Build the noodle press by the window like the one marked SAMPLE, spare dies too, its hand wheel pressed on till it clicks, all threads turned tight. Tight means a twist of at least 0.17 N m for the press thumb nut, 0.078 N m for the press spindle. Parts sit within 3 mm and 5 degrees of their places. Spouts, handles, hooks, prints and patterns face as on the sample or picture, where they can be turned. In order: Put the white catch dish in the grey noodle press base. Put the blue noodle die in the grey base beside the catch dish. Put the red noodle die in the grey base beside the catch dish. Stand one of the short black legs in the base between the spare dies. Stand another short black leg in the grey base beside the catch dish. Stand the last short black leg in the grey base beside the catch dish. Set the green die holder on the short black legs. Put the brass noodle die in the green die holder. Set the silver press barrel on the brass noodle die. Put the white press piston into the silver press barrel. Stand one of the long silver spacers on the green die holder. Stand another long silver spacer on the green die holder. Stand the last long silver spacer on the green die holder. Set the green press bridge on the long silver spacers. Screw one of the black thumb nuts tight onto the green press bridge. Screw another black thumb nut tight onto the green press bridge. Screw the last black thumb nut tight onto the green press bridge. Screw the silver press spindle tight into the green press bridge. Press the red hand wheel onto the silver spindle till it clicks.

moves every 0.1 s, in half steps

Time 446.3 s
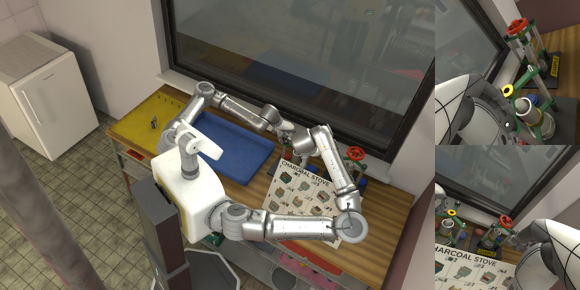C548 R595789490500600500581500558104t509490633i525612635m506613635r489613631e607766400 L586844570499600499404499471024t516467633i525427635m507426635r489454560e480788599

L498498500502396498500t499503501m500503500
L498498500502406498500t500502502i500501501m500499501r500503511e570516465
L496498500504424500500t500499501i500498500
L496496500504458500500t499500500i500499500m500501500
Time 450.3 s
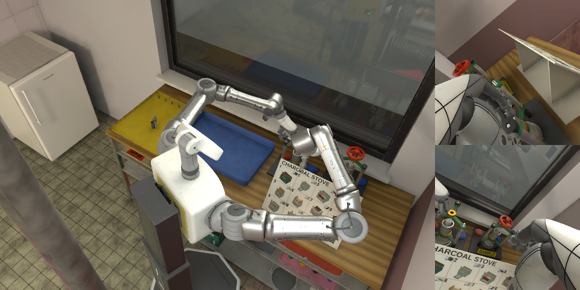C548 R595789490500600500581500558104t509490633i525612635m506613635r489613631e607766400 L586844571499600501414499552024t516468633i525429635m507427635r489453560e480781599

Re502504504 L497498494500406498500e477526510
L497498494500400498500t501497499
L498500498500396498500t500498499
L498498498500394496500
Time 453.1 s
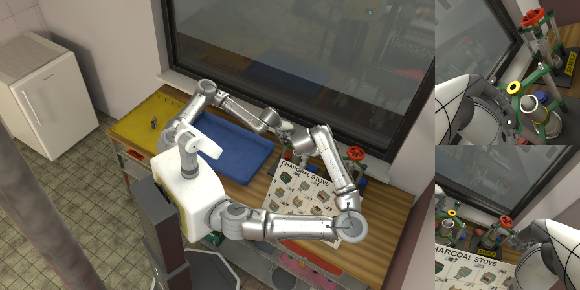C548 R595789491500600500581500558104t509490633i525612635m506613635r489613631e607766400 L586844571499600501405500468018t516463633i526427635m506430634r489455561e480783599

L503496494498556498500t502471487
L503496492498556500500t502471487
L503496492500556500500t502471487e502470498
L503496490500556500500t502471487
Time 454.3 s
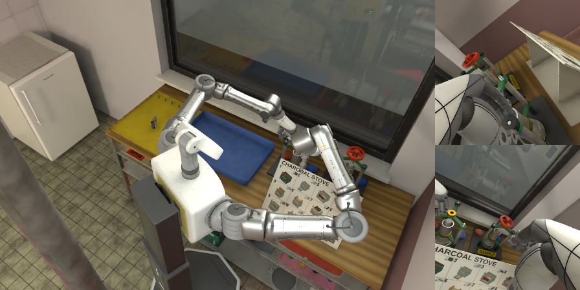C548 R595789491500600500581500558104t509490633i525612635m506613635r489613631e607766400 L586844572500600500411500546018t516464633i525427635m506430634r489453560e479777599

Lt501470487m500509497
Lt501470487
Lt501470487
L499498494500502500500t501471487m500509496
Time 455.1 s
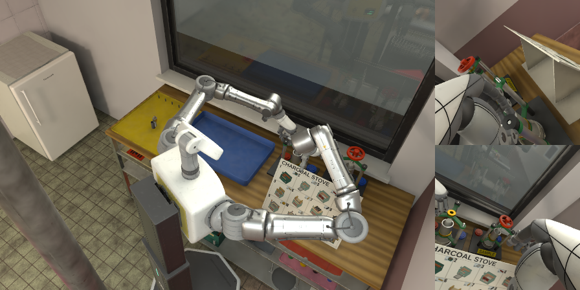C548 R595789491500600500581500558104t509490633i525612635m506613635r489613631e607766400 L586844572501600501417500555018t516463633i525427635m506430634r489453560e480778599

Lt501471487
Lt501471487
L498498498500500500500t501471487
Lt500471487
Lt500472488
Lt500472488
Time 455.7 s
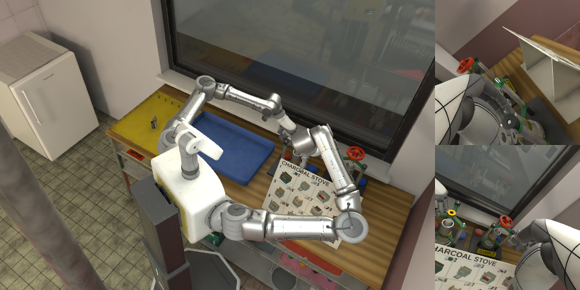C548 R595789490500600500581500558104t509490633i525612635m506613635r489613631e607766400 L586844572501600501417500556018t516463633i525427635m506430634r489453560e480778599

Lt500474489i498514496m500508497
L498498496t500488496i499506499m500504499
L499496494500502502500t500501500i500499500m500499500
L499496492
L499498494i500499500
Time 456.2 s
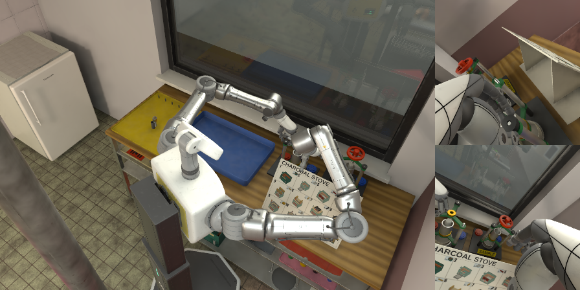C548 R595789491500600500581500558104t509490633i525612635m506613635r489613631e607766400 L587844572500600500417500556023t516467634i525426635m506429634r489453560e481778599

Lt500499499i500499500m500499500
L496498496500502500500t500499499i500498500m500498500
Lt500501499i500497500m500496500
Li500498500m500496500
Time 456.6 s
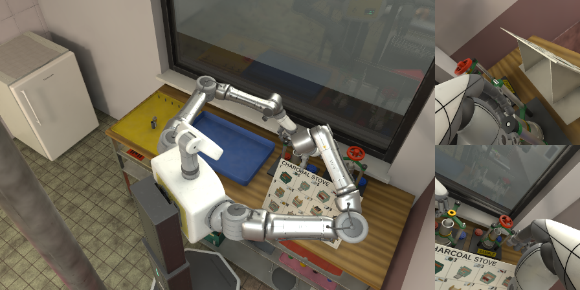C548 R595789490500600500581500558104t509490633i525612635m506613635r489613631e607766400 L586844571500600500418500557027t516468633i525423635m506426634r489453560e481778599

Li500501500m500499500
Lm500501500
Li500503500m500503500
Lt500499500m500502500
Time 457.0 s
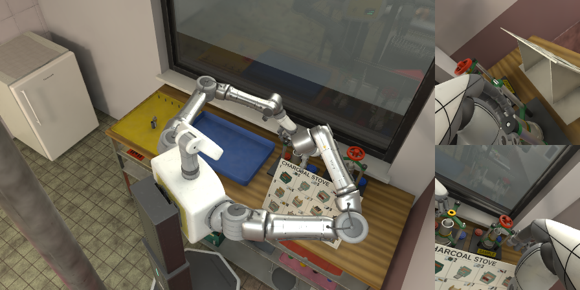C548 R595789490500600500581500558104t509490633i525612635m506613635r489613631e607766400 L586844571500600500418500557026t516468633i525425635m506427634r489453560e481778599

L498496500i500502500
L500496500
Lt500499500
Lt500498500
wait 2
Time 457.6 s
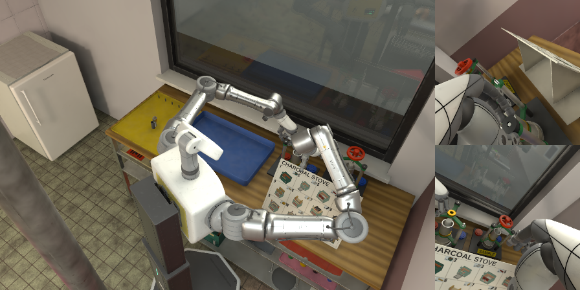C548 R595789490500600500581500558104t509490633i525612635m506613635r489613631e607766400 L587844572500600500418500557025t516468633i525427635m506427634r489453560e481778598

L502496496t500497500i500501500m500501500
L506496497500496498500
L506496497500482498500t501496499
L502498498500462500500
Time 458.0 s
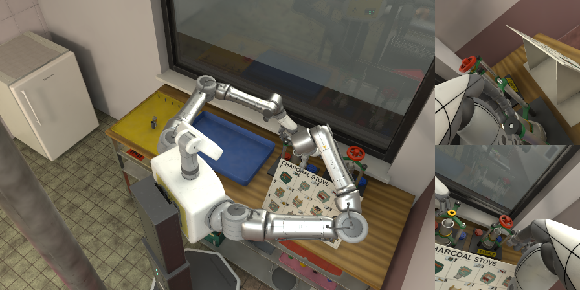C548 R595789491500600500581500558104t509490633i525612635m506613635r489613631e607766400 L588843572500600500413500550026t515471634i525428635m506428634r489453560e481778598

L498498498500442500500t501493498
L498498496500428500500t500498500i500499501m501499501r500503508e485516506
L499498494500430498500t500501500i500503500m501502501r500504511
L501498494500444498500i500504500m500503501
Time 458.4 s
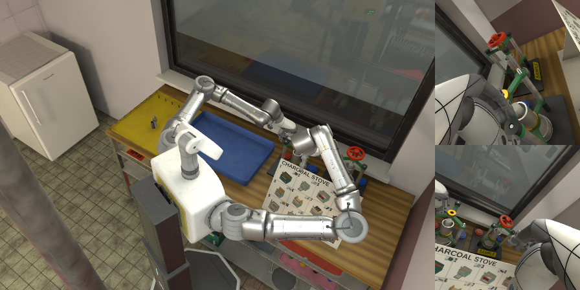C548 R595789491500600500581500558104t509490633i525612635m506613635r489613631e607766400 L588843572500600500400500505027t515472634i525429635m507429635r489457569e478779600

L501498494500466498500i500505500m500505500
Lt500499500i500504500m500505500
Lt500499500i500505500m500505500
Lt501493499i500502499m500502499
Lt501483496i499505498m500505497r500499498
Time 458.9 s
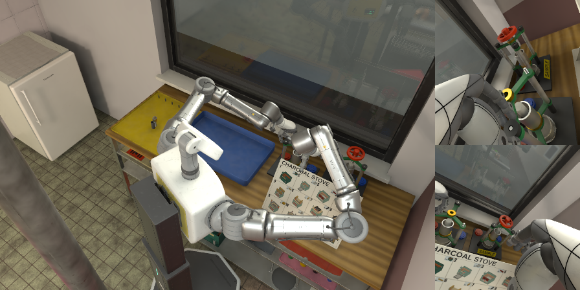C548 R595789490500600500581500558104t509490633i525612635m506613635r489613631e607766400 L588843571500600500400500495023t515473634i525434635m507434635r489457571e479781600

L498498498500518500500t502476493i499508497m499508496r500500497
L498498498500538500500t502474492i499510497m499509496r500500497
L498498498500550500500t503472490i498512495m499510495r500500497
L500498500500554500500t503470489i498514495m500511495r500500497
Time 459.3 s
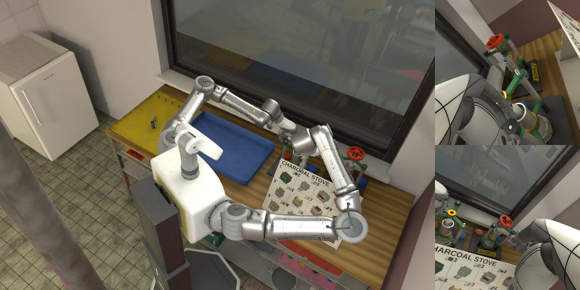C548 R595789490500600500581500558104t509490633i525612635m506613635r489613631e607766400 L588844571500600500401500517019t515470634i526434635m506435634r489457567e478779600

L500498500500554500500t503469488i497515494m500512494r500500497
L500498500500554500500t503469488r500499497
L500498500500554500500t503469488r500499497
L502498500500556500500t503469488r500499497
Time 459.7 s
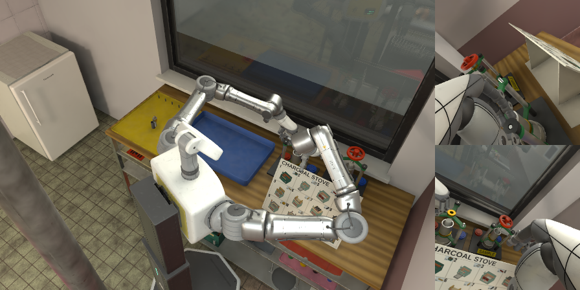C548 R595789490500600500581500558104t509490633i525612635m506613635r489613631e607766400 L588844571500600501416500554018t515470634i525434635m507435634r489456563e482778598

L502498500500556500500t502469488
L502496500500554500500t502469488r500499498
L502498500500554500500t502470488r500498499
L502498500500554500500t502470488
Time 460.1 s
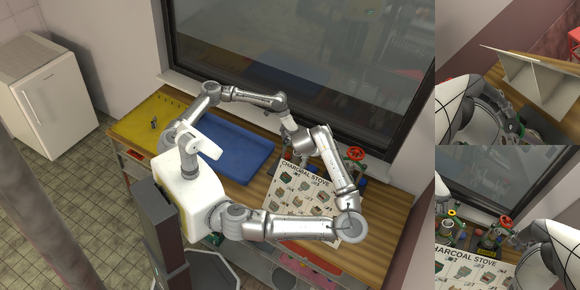C548 R595789490500600500581500558104t509490633i525612635m506613635r489613631e607766400 L588844571500600500443500582018t515469634i525434635m507435634r489454561e489784595

L502496500500554500500t502470488e560510466
L502496500502556500500t502470489
L502496500502554500500t502470489
L502498500502554500500t502470489
